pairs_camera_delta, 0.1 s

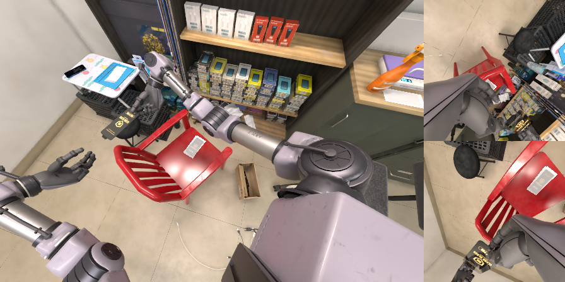R -330 -126 602, -62 71 -33, 0 42 91, 0, tips 15 40 124, 21 52 125, 5 51 125, -12 43 56, -28 40 50. L -464 45 516, 57 -74 36, 6 -40 -92, 31, tips 15 -25 124, 23 -71 125, 5 -71 125, -11 -40 66, -27 -38 60. Base. Head -56 65. Camera 1351, 0 -42 -91

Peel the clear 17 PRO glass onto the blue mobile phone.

R: position x=-9 y=+1 z=-5 rotation rx=+0.5 ry=-0.1 rz=-0.4 thumb thumb_x=+1 thumb_y=+11 thumb_z=-4 index index_x=+0 index_y=-5 index_z=-2 middle middle_x=+0 middle_y=-5 middle_z=-3 ring ring_x=+0 ring_y=+0 ring_z=+0 little little_x=+0 little_y=-1 little_z=+1 | L: position x=+2 y=-1 z=+2 rotation rx=-1.0 ry=+2.6 rz=-2.8 grip=-5 thumb thumb_x=+0 thumb_y=+1 thumb_z=+0 index index_x=+0 index_y=+1 index_z=+0 middle middle_x=+0 middle_y=+1 middle_z=+0 ring ring_x=+0 ring_y=+0 ring_z=+1 little little_x=+0 little_y=+0 little_z=-1
